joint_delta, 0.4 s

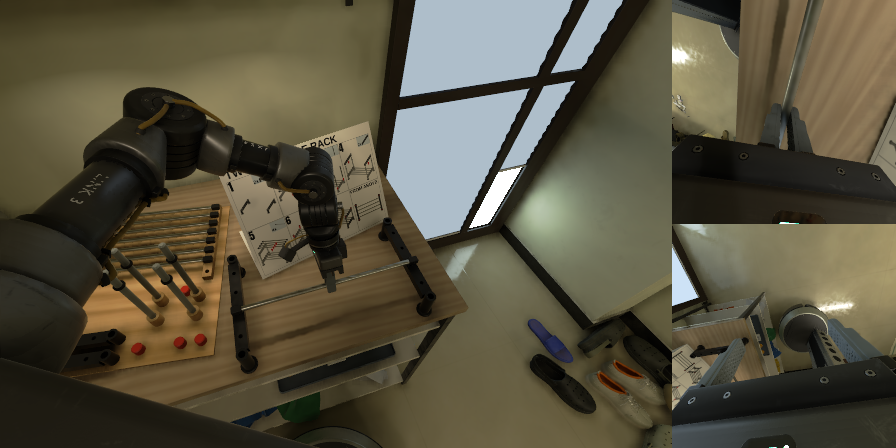R joints 151 59 -133 126 -84 29 -155, 382 -420 394, 0 0 -100, -84 -54 0, 110. L joints 87 16 -116 91 -58 13 105, 464 107 79, -25 -16 -95, 83 48 -30, 10. Torso joints 843. Head 13 49. Camera 126 17 705, 64 14 -76, 22 -98 0

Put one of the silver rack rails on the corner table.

R500500500501501500501500 L496491485490512501500490
